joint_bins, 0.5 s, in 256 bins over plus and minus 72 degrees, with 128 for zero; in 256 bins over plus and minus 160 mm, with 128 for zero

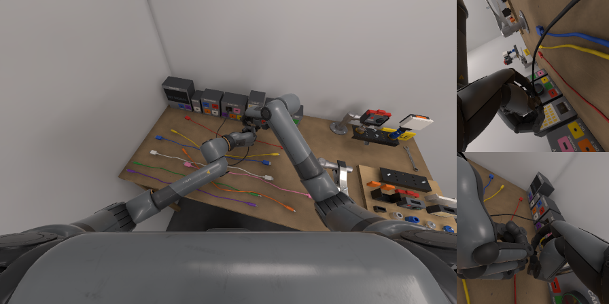R joints 20 19 -20 102 37 -73 -12, 591 -98 900, 3 6 -100, 72 70 6, 3, tips 15 31 107, 25 56 109, 6 45 64, -14 43 57. L joints 16 24 -55 100 0 -12 -53, 562 -89 916, 93 -25 -26, 25 97 -1, 0, tips 25 -46 121, 25 -63 123, 6 -35 76, -12 -33 68. Torso joints 700. Base. Head 0 58. Camera 119 0 1440, 53 0 -85, 0 -100 0

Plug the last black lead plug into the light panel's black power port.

128 136 139 138 139 117 126 55 129 120 128 129 139 128 128 127 135 128 126 134 128 128 128 128 128 128 128 0 128 128 128 128 128 128 128 128 128 128 128 128 128 128 128 128 128 128
